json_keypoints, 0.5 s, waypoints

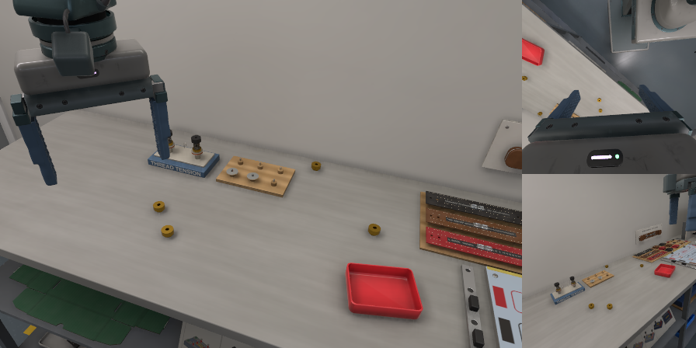R 247 -244 1201, 0 0 -100, 0 100 0, 110. Base. Camera -138 -235 1435, 72 -38 -58, -45 -89 3
{"arm": {"points": [246.9, -244.1, 1320.7, 247.0, -309.1, 1200.7, 247.0, -179.1, 1200.7]}, "base": [0.0, 0.0, 0.000]}

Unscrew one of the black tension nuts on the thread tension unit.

{"arm": {"points": [248.5, -245.0, 1321.1, 248.5, -310.0, 1201.1, 248.4, -180.0, 1201.2]}, "base": [35.1, -3.0, -0.173]}
